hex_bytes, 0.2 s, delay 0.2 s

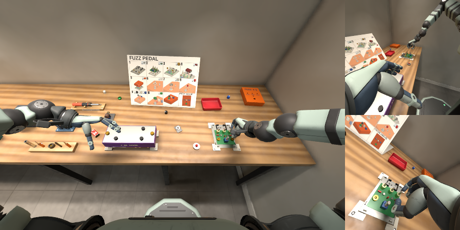R 284 544 329, -18 98 3, 22 1 98, 13, tips 15 21 91, 14 58 92, 5 36 63, -8 34 56. L -239 419 225, 51 66 -56, -74 1 -67, 81, tips 13 10 103, 18 -89 104, 3 -89 105, -11 -90 102. Base. Head 0 52. Camera 644, 0 78 62, 100 0 0

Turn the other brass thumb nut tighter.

83C7FD804836748663D6E800800800800800800800800800800800800800800800800800800000800800800800800800800800800800800800800800800800800
